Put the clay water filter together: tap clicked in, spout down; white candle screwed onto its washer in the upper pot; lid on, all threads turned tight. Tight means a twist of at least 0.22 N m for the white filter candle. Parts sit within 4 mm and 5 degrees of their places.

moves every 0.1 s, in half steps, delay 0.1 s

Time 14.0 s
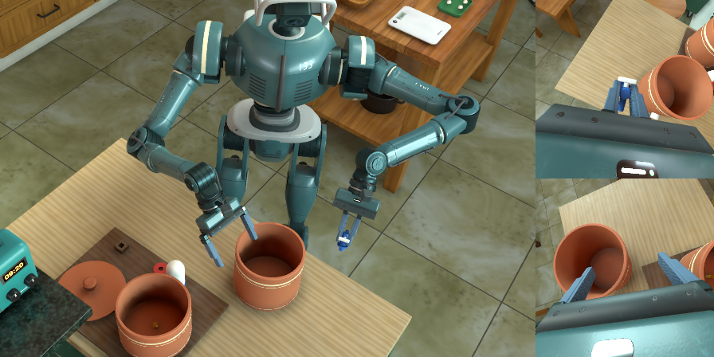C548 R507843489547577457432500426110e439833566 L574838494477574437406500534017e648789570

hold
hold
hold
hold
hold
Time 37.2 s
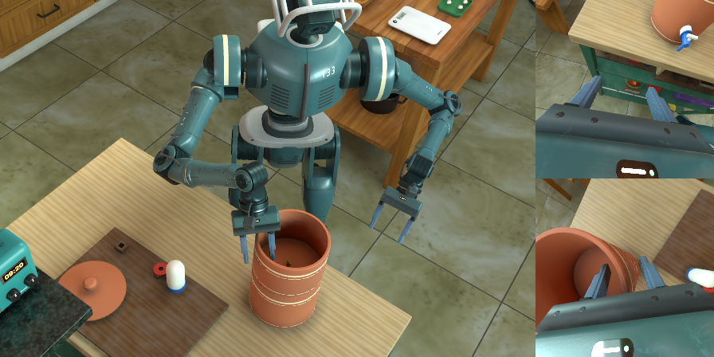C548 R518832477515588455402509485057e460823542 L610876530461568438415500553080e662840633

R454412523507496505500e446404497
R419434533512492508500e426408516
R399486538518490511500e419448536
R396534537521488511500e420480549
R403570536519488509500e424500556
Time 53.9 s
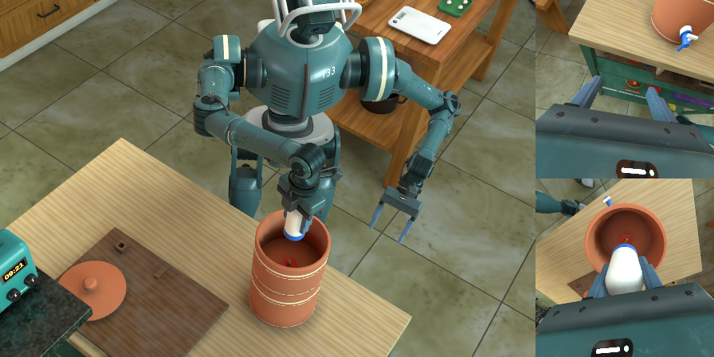C548 R538808486500600500563501422048e485772535 L610876530461568438415500553080e662841633

hold
hold
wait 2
R499516499499500499500
R499538499
R497564497
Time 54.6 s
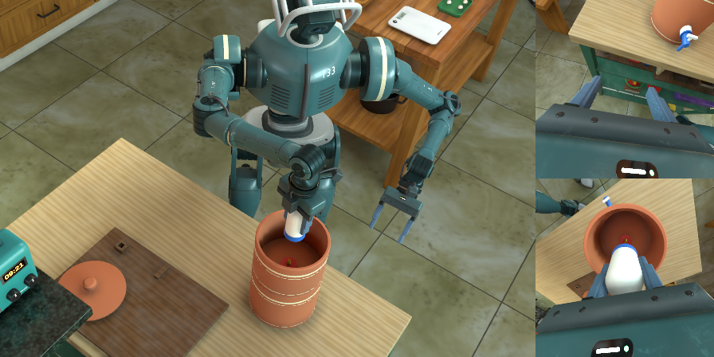C548 R538810486500600500563500422048e484772535 L611876530461568438415500553080e662840633

R499580496
R500588497497500500500
R499584499
R500566500
R500544500
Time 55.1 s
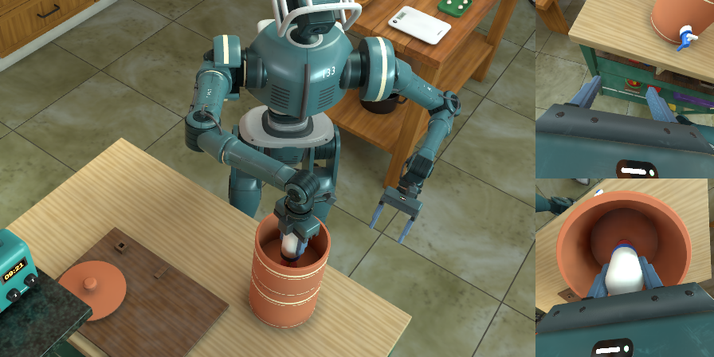C548 R537831485500600499563499422048e480782533 L610876530461568438415500553080e662840633

R501522501
hold
R500500500
hold
hold
hold
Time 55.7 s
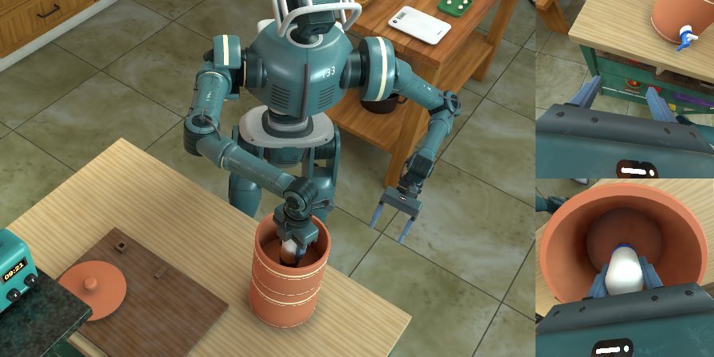C548 R537836485500600499563499422048e479785533 L610876530461568438415500553080e662840633

hold
R500500500
R501504501
R500508503
R499510501
R500510500
R500510500
R500510500
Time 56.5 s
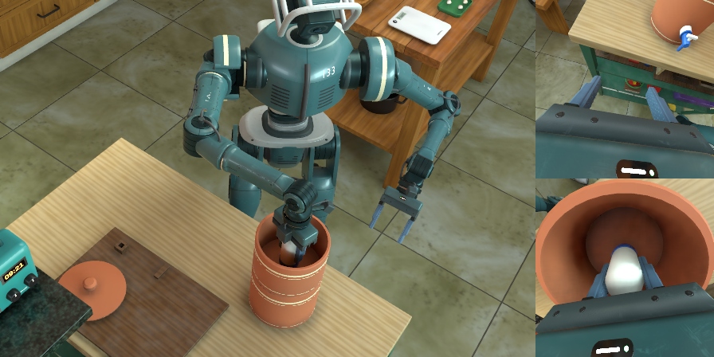C548 R537838486500600499563499422048e478786533 L610876530461568438415500553080e662840633

R500510500
R500510500
R500498500
hold
hold
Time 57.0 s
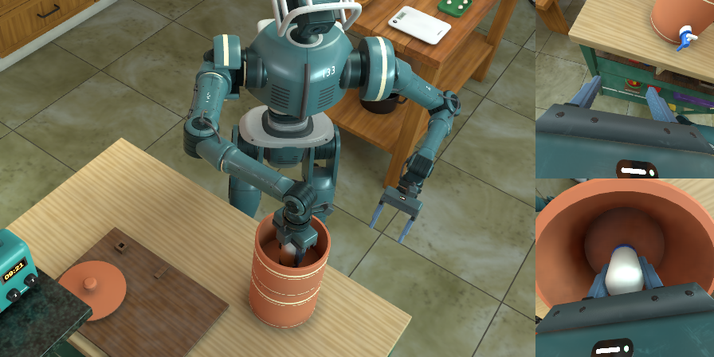C548 R537839486500600499563499422048e479787533 L610876530461568438415500553080e662840633

hold
hold
hold
R500498500500546500500
R500498500499592499500
R500500500499612499500
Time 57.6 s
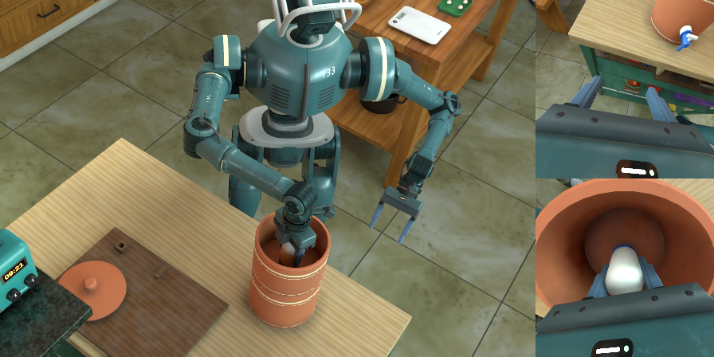C548 R537839486500600499545499411048e478787533 L610876530461568438415500553080e662840633

R500498500499612499500
R501498499499614499500
R501498499497614497500
R501498499497614497500
R500498497497614497500
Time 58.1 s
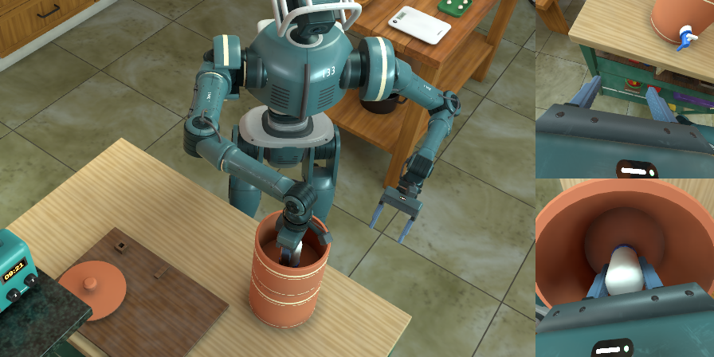C548 R537839486500600500448500415048e479786533 L610876530461568438415500553080e662840633

R500498497496616498500
R500498497496614498500
R500498497496614498500e500486500
R500498497496614498500
R500498497496614498500
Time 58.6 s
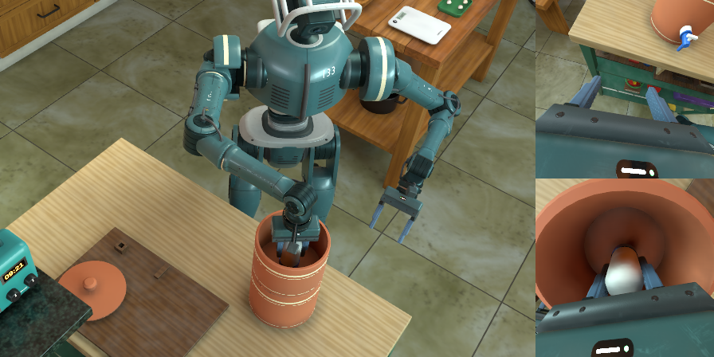C548 R538839486500600500401500512048e479784533 L611876530461568438415500553080e662840633

R499498496496614498500
R499498496497614500500
R497498497497614500500
R497498497497614500500
R497498497497616500500
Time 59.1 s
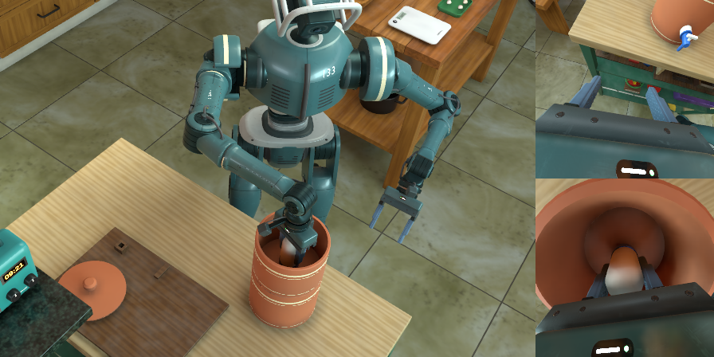C548 R538840486501600500458500591048e479783533 L611876530461568438415500553080e662840633

R497498497497616500500
R497498497497608500500
R499498499497568500500
R499498499497528500500
hold
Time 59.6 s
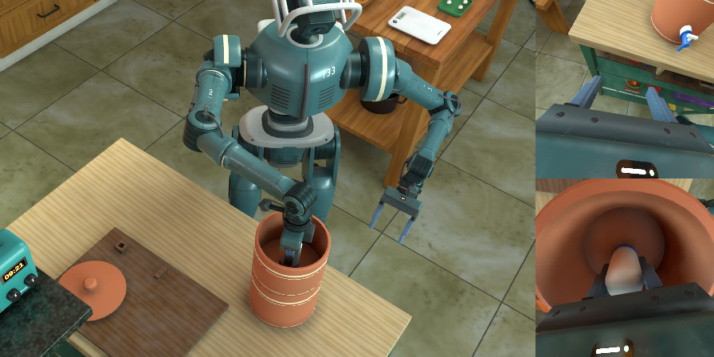C548 R538840486501600500529500596048e479782533 L611876530461568438415500553080e662840633

hold
R497500500499500501510
hold
hold
R500500500
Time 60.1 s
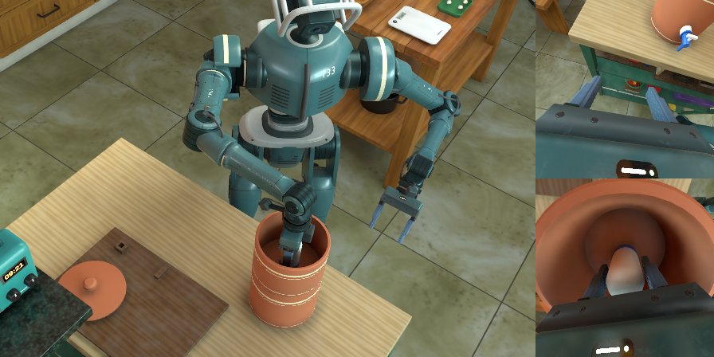C548 R537839486501600499530501595058e479782533 L610876530461568438415500553080e662840633

R501500499499492501500
R500500500500454500500
R500500500500412500500
R500502500500390500500
R500500500500384503500
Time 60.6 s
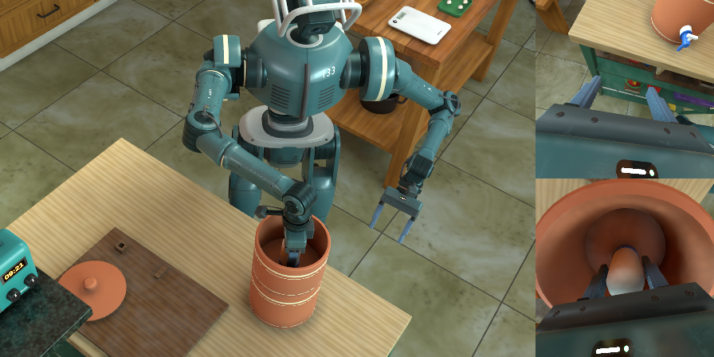C548 R537839486501600499488501599058e479783533 L610876530461568438415500553080e662840633

R500500500500384503500
R501500501500386500500
R500500500500384500500
R500500500501384501500
R500500500501386501500
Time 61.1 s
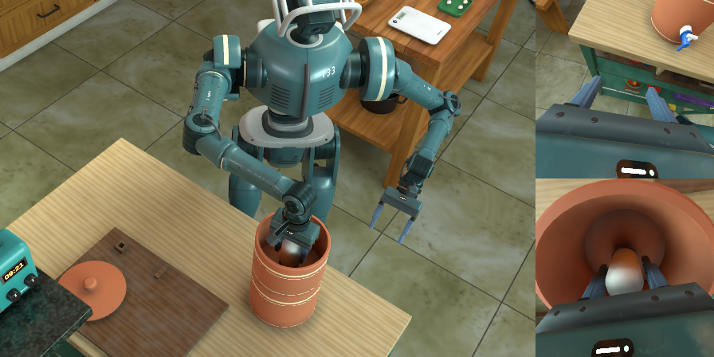C548 R537839486500600499405501531058e479785533 L610876530461568438415500553080e662840633

R500500500500384500500
R500500500500386500500
R500500500500384500500
R500500500500386500500
R500500500499386501500
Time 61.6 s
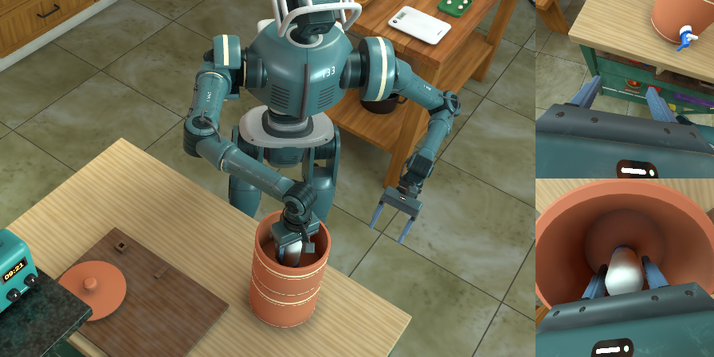C548 R537839486501600499419500441058e479786533 L610876530461568438415500553080e662840633

R500500500499386501500
R500500500501384501500
R500500500501384501500
R500500500500386500500
R500500500500386500500e500494500
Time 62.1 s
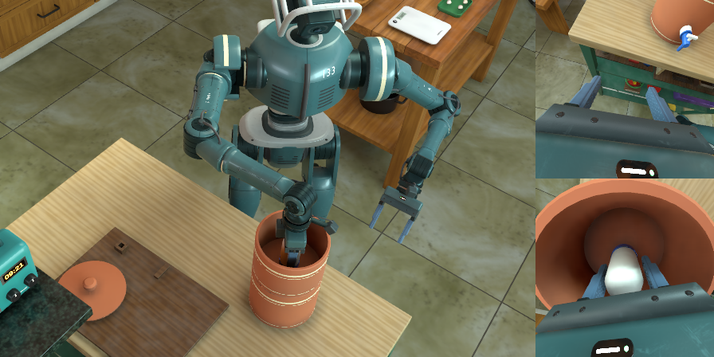C548 R538839486500600499510499400058e479787533 L611876530461568438415500553080e662840633

R500500500501386501500
R500500500501384501500
R500500500500386500500
R500500500500384500500
R500500500500392500500
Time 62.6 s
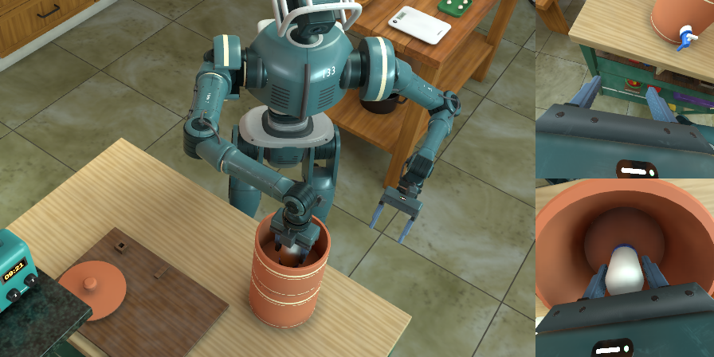C548 R537839486500600499594499467058e478788533 L610876530461568438415500553080e662840633

R500502500500430500500
R500500500500472500500
R500500500
hold
R500500500500500500460
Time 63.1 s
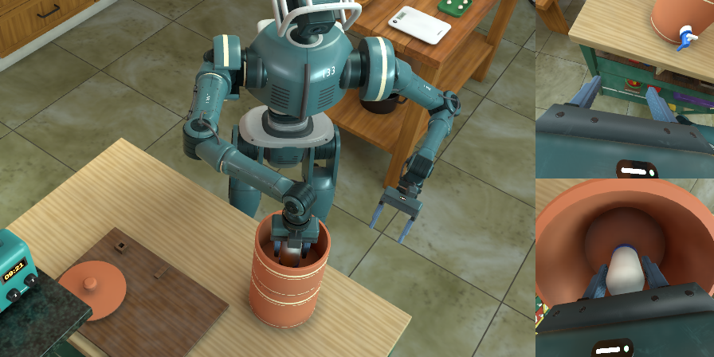C548 R537839486501600499600499498058e478788532 L610876530461568438415500553080e662840633

R500500500500500500460
R500500500500500500460
R499500501500502500490
R499500501500508500490
R499500501500546500490
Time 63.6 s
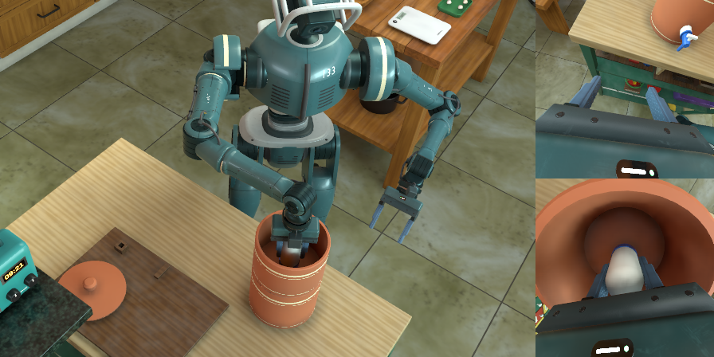C548 R538839486501600499600499496048e478788532 L611876530461568438415500553080e662840633

R499500501500588500500
R499500501500612500500
R500500500500616500500
R500500500500616500500
R500500500500616500500
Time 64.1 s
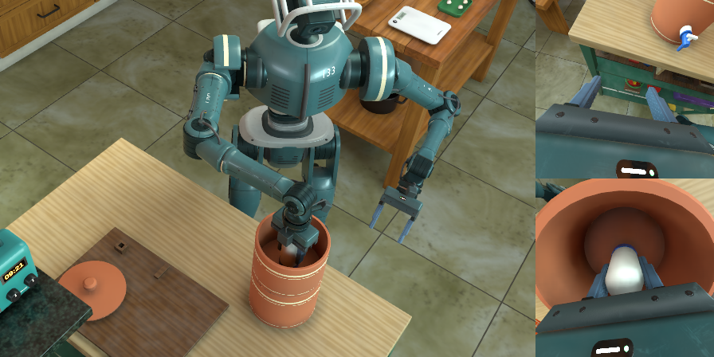C548 R537840486500600499566499424048e478788532 L610876530461568438415500553080e662840633

R500500500499616499500
R500500500499616499500
R501500499499614499500
R501500499499614499500
R501500499499616499500e497490503
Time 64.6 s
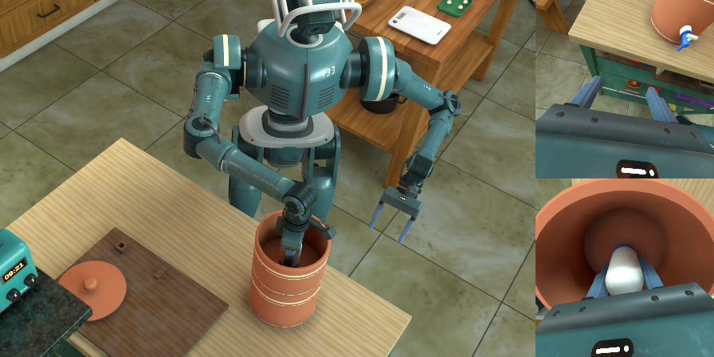C548 R537840486500600499468499405048e479787533 L610876530461568438415500553080e662840633

R500500497499614499500
R500500497497616500500
R500500497497616500500
R500500497497614500500
R500500497497616500500
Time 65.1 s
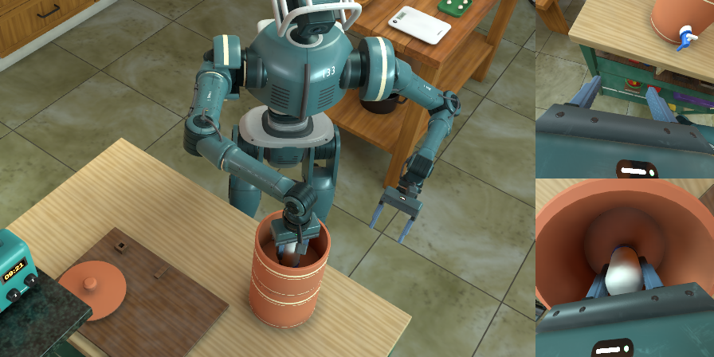C548 R537840486500600500402500480048e479785533 L610876530461568438415500553080e662841633

R500500497497616500500
R499500496497614500500
R499500496497616500500
R499500496497616500500
R497500497497616500500e499486501
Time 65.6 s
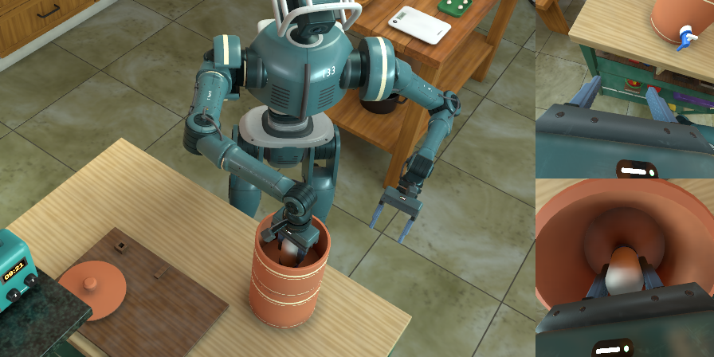C548 R538840486501600500441500580048e479784533 L611876530461568438415500553080e662840633

R497500497497616500500
R497500497499616501500
R497500497499608501500
R499500499499570501500
hold
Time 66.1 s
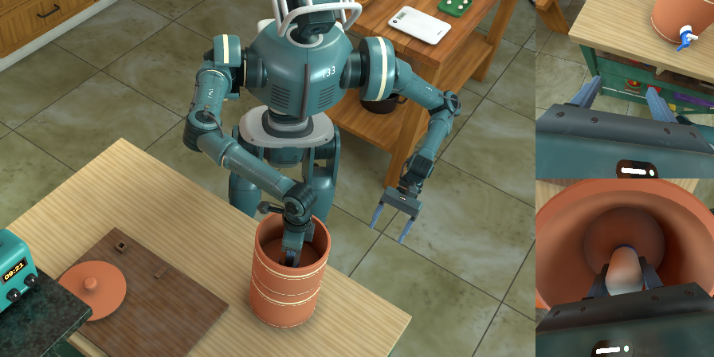C548 R538840486501600500528500596048e479782533 L611876530461568438415500553080e662840633

hold
hold
R497500500499500501510
hold
hold
hold
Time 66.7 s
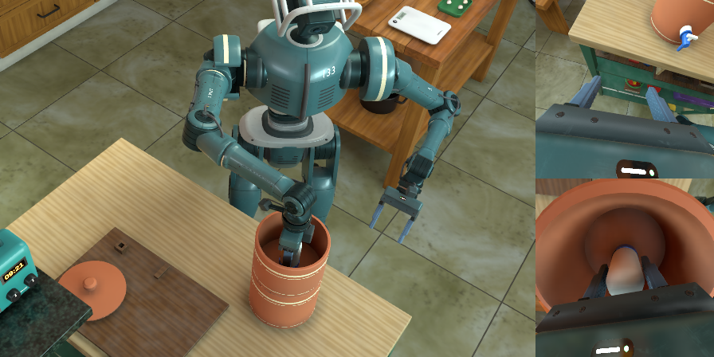C548 R537840486501600499530501596058e479782533 L610876530461568438415500553080e662840633

R501500499499476501500
R500500500499432501500
R500500500501396501500
R500500500501386501500
R500500500500386500500
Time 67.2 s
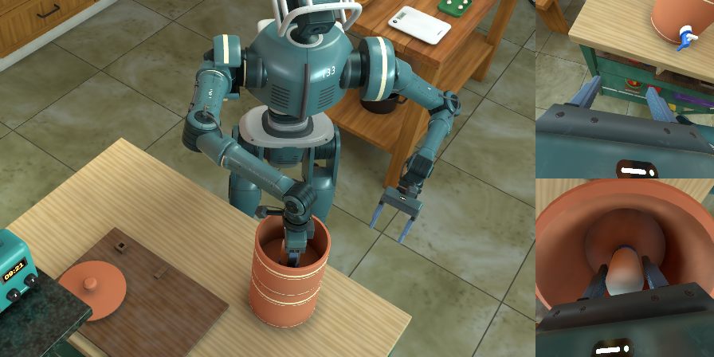C548 R537840486500600499477501597058e479783533 L610876530461568438415500553080e662840633

R500500500500386500500
R500500500500386500500
R500500500500384503500
R500500500500386503500
R501500501500386500500
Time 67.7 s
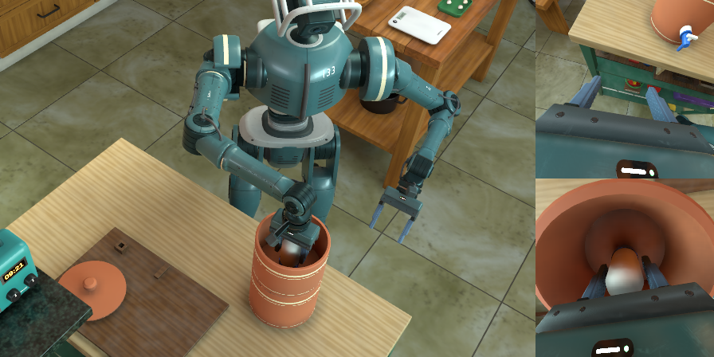C548 R537840486500600499405500530058e479785533 L610876530461568438415500553080e662840633

R500500500500384500500
R499500499500384500500
R500500500501386501500
R501500501501386501500
R501500501500386500500
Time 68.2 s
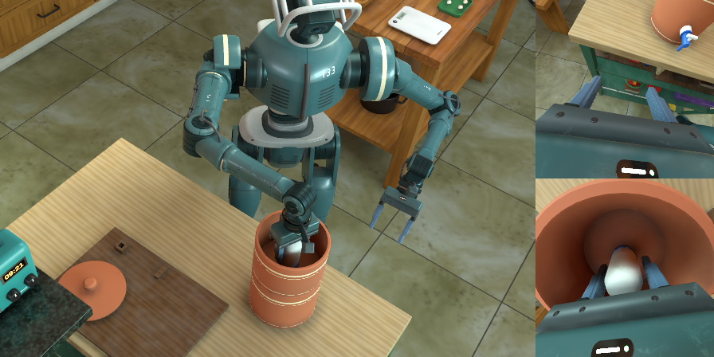C548 R537840486500600499425499434058e479786533 L610876530461568438415500553080e662840633

R500500500500384500500
R499500499500384500500
R500500500500386500500
R500500500500386500500
R500500500500384503500
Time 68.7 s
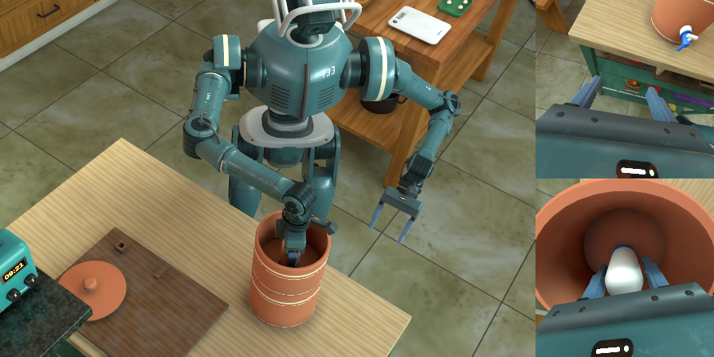C548 R537840486501600499519499402058e478788533 L611876530461568438415500553080e662840633

R500500500500384503500
R500502500501384501500
R500502500500384500500
R500500500500386500500
R500498500500410500500
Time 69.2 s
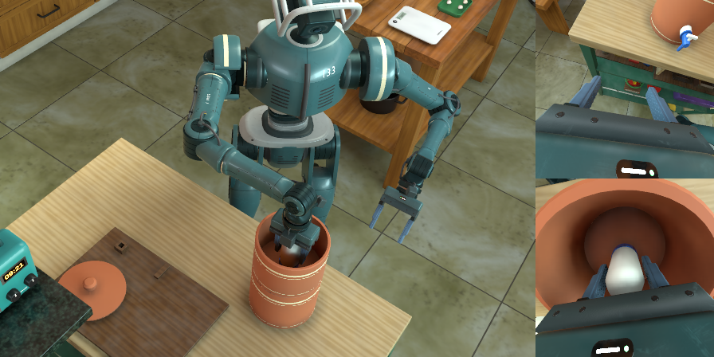C548 R537840486500600499591499458058e478789532 L611876530461568438415500553080e662840633

R500500500501454501500
hold
R500500500500498500500
hold
hold
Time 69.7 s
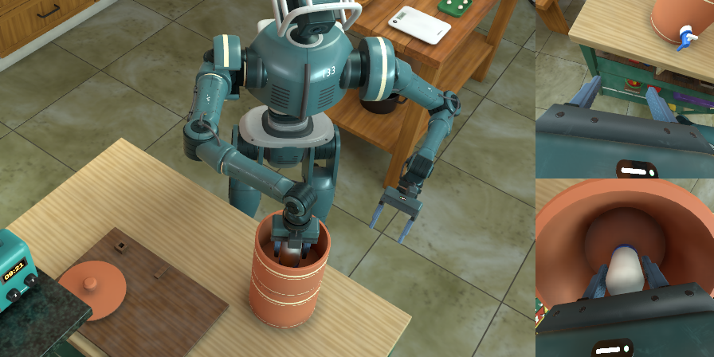C548 R537840486500600499600500498058e478789532 L611876530461568438415500553080e662840633

R500500500500502500460
R500500500500502500460
R500500500500500500460
R500500500500500500460
R500500500500500500490
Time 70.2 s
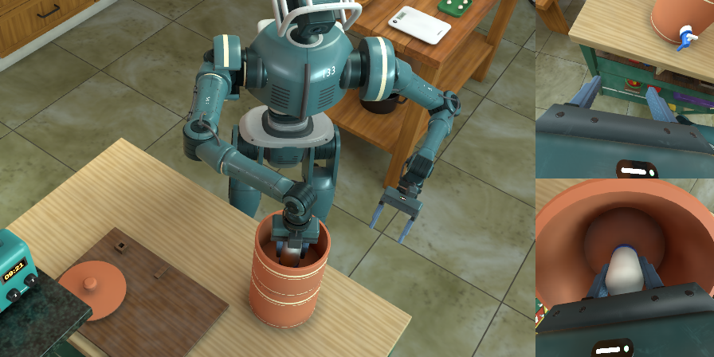C548 R538840486500600499600500497049e478789532 L611876530461568438415500553080e662840633

R500500500500500500490
R500500500500524500490
R500500500500568500500
R500500500500602500500e503490500
R500500500500612500500
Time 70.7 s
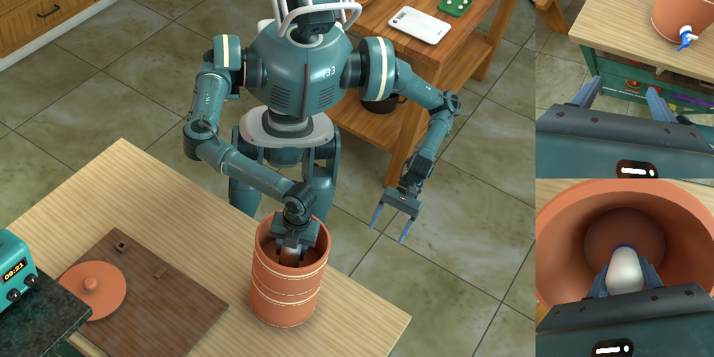C548 R537840486500600499590499457049e478788532 L610876530461568438415500553080e662840633

R500500500499614499500
R500500500499616499500
R500500500499616499500
R500500500499616499500
R500500500499616499500
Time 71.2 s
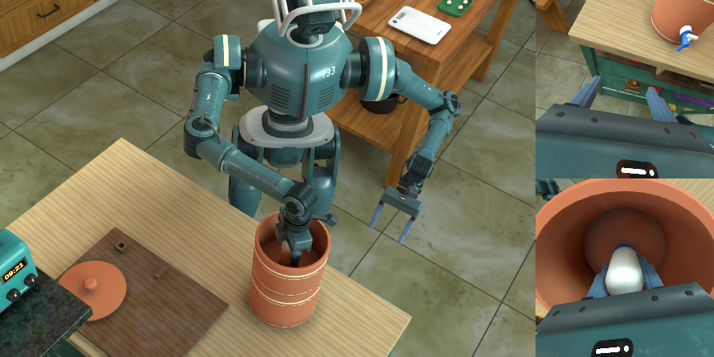C548 R537840486500600499508499400049e479787533 L610876530461568438415500553080e662840633

R501500499499614499500
R500500497499616499500
R500500497497616500500
R500500497497616500500
R500500497497614500500e497488503
